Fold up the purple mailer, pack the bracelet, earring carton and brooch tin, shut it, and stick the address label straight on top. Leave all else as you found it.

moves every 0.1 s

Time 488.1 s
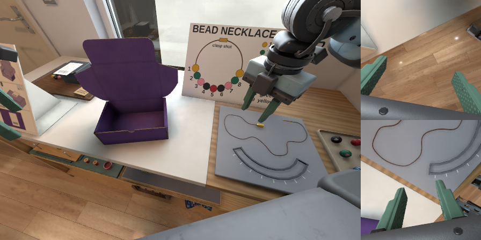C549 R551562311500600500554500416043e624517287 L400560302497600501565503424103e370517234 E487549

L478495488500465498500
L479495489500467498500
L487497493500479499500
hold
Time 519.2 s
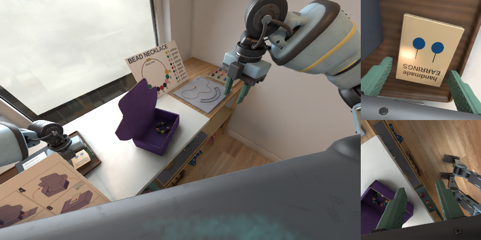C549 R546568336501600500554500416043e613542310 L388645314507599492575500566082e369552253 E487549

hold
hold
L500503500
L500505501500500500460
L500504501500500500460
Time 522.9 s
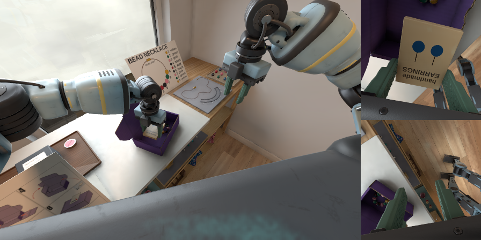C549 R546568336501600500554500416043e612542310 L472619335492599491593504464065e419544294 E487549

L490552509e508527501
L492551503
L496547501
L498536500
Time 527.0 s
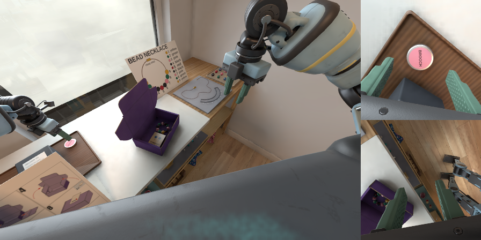C549 R546568336501600500554500416043e613542310 L361631338503600510596500472079e375553261 E487549

L502509501
L501500501
hold
hold
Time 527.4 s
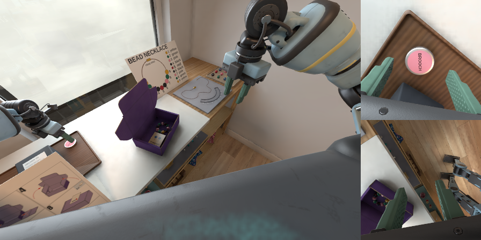C549 R546568336500600500554500416043e612542310 L361634339503599510596500472079e375554262 E487549

hold
L500513501
L500525501
L501529500
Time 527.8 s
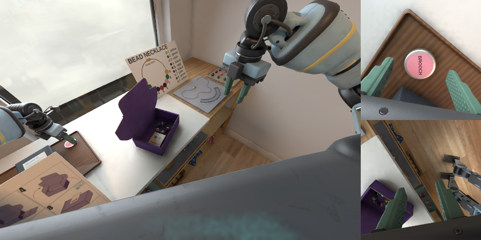C549 R546568336500600500554500416043e612542310 L361638339503599510596500472079e377558264 E487549

L501523501
L501514500
hold
L499500500
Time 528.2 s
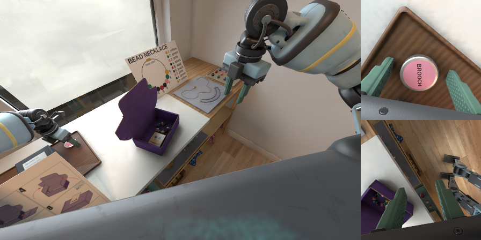C549 R546568336500600500554500416043e612542310 L361645339503599510596500472079e379561265 E487549

L499500500500500500460
L500500500500500500460
L500500500500500500460
L500500500500500500460
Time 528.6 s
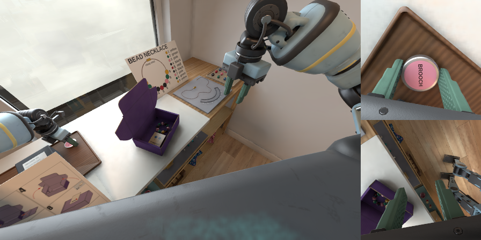C549 R546568336500600500554500416043e613542310 L361646339503599510596500472052e379561265 E487549

L500500500500500500490
L500500500500500500490
L500498500500500500490
L500485500
L500471500
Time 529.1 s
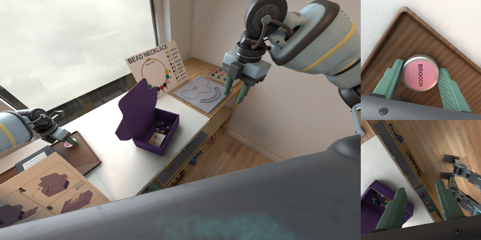C549 R546568336501600500554500416043e613542310 L361643339503599510596500472051e378560264 E487549

L499463500
L500466499e492478494
L500479500
hold
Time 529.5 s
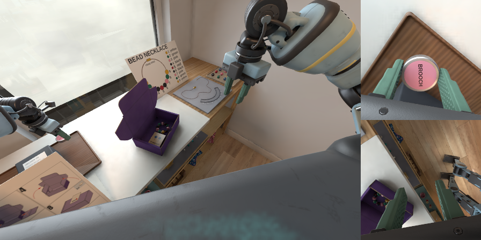C549 R546568336500600500554500416043e612542310 L361630339503599510596500472051e374552262 E487549

L500500500
hold
L500495500
L502478500
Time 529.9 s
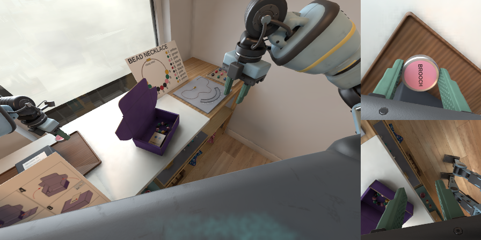C549 R546568336501600500554500416043e613542310 L361629339503599510596500472051e374551261 E487549

L506458499
L521453493
L537460486
L548466482500501501500
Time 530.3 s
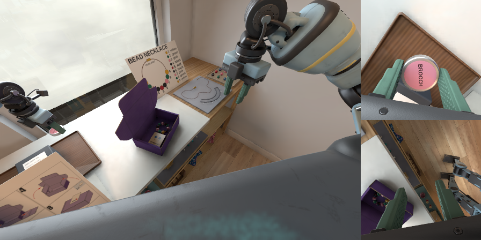C549 R546568336500600500554500416043e613542310 L370612336503599511596500472051e370542255 E487549

L552470481
L554472481500501501500
L554472481e499484495
L556475482499502500500e502484501
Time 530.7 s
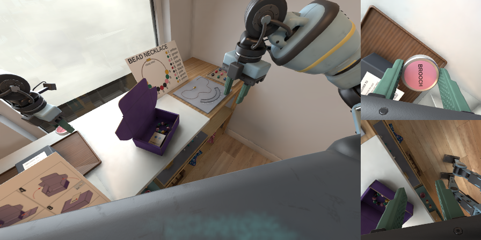C549 R546568336500600500554500416043e613542310 L392599328501599511595502470051e367535249 E487549

L558478483e505486507
L561483485500501500500e509488514
L562486487500501500500
L562491488500502501500
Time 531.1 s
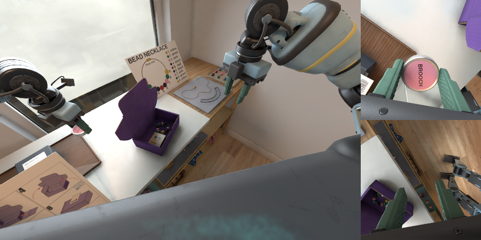C549 R546568336501600500554500416043e613542310 L418591321501599511595503468051e371530254 E487549

L562494489
L563496490e526489532
L563499492500501500500e531489534
L563504498e538493538
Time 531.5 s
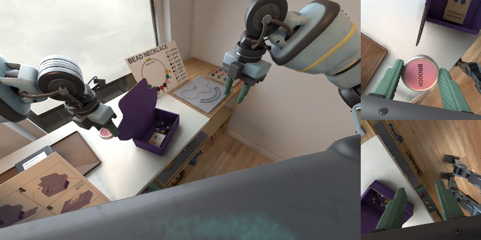C549 R546568336501600500554500416043e613542310 L445589317500599511594504467051e382525268 E487549

L560512506500502500500e542501539
L550524520e542510537
L539533533501501500500
L527540540
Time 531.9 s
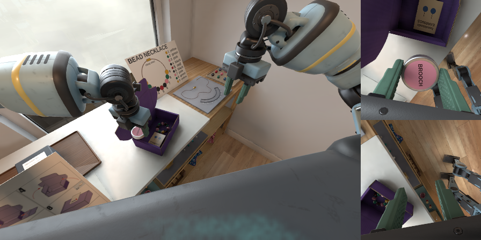C549 R546568336501600500554499416043e612542310 L467599324499599510594504465051e400529284 E487549

L520542543501501500500
L513544540
L506546533
L497548522
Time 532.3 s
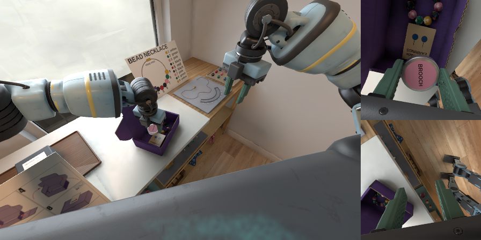C549 R546568336501600500554500416043e612542310 L474617340499599510593504465051e413542292 E487549

L490550511
L490549504
L495544501
L499533500
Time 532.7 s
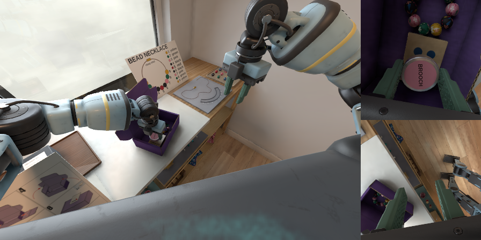C549 R546568336501600500554500416043e613542310 L471637343499599511593504465051e417554292 E487549

L499521500500501500511
L499510500
hold
hold
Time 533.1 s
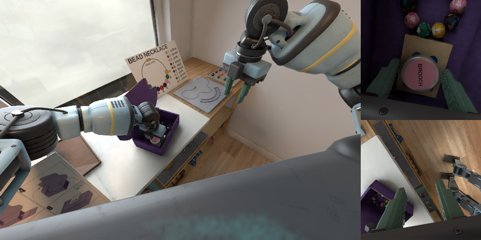C549 R546568336500600500554500416043e613542310 L471643343499599511593505464062e418558292 E487549

hold
hold
L499481500e496485501
L500461500
L501449500
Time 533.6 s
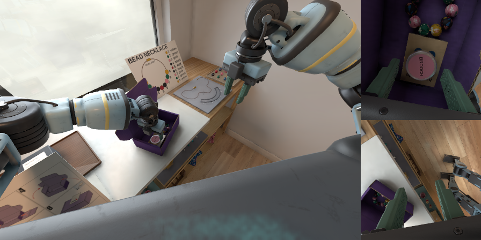C549 R546568336500600500554500416043e613542310 L471635344500599511593505464062e416552292 E487549

L503450496
L507445493500500500500
L508443489500501500497
L500444484501507498500
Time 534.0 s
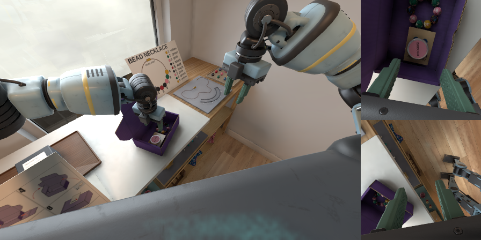C549 R546568336500600500554500416043e612542310 L474609339500599512592504462059e412539291 E487549

L489448480501513496494
L475457476502520495500e456478474
L466466474503526493496e448486466
L461472473503529492500
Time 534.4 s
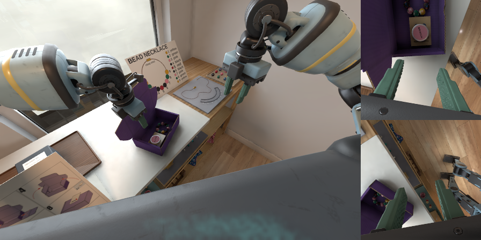C549 R546568336500600500554500416043e613542310 L463591329513598515576500435050e395529281 E487549

L459475472503530492495
L460476472504529492500
L460476472504529492495
L459476472503529492500
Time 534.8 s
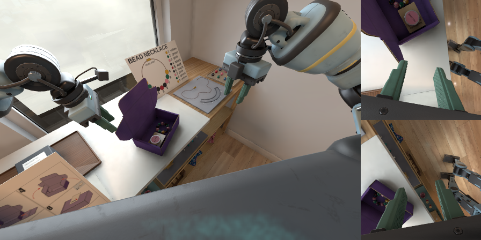C549 R546568336500600500554500416043e613542310 L445580317529595513542499409040e374531261 E487549

L461478473503528493500
L476487483502518495500
L491496493
hold
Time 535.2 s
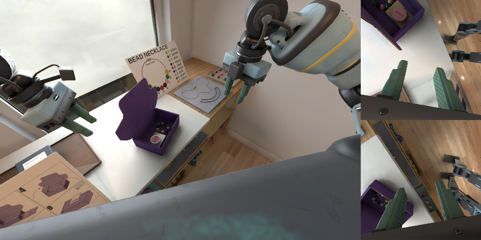C549 R546568336500600500554500416043e613542310 L437575311537593509522501402040e367534248 E487549

hold
hold
hold
hold
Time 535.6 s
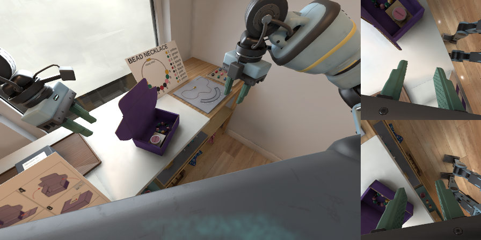C549 R546568336501600500554500416043e613542310 L437575311537593508522500402040e367534248 E487549

L499501501
hold
hold
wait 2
B500498502
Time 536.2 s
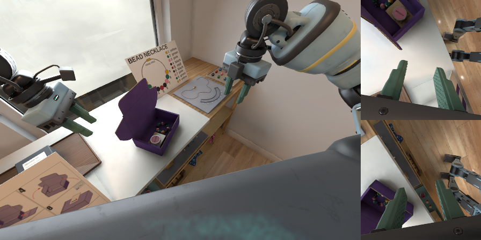C549 R546568336501600500554500416043e613542310 L436575311537593508522500402040e367534248 E487549

B500495505
B500493507
B499490509
B499488511
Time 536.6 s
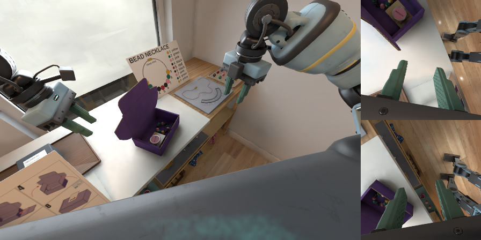C549 R546568336501600500554500416043e612542309 L436576311537593508522500402040e366534249 E487549

B499486514
B500484516
B500481518
B499479520
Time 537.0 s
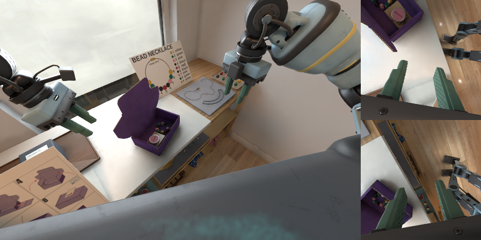C549 R546568336501600500554500416043e612542309 L436576311537593508522500402040e366534249 E487549

B499477523
B499475525
B499473526
B499471528
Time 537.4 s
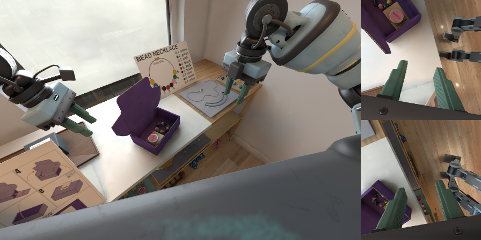C549 R546568336501600500554500416043e612542308 L436575311537593508522500402040e366534249 E487549

L501500500 B500470529
B500468531
B499466533
B499465534
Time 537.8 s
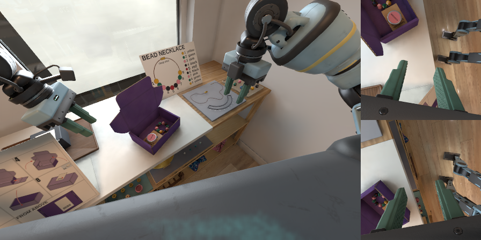C549 R546568336501600500554500416043e612542308 L437576311537593508522500402040e365534249 E487549

B499464535
B500463536
B500462537
B500461537
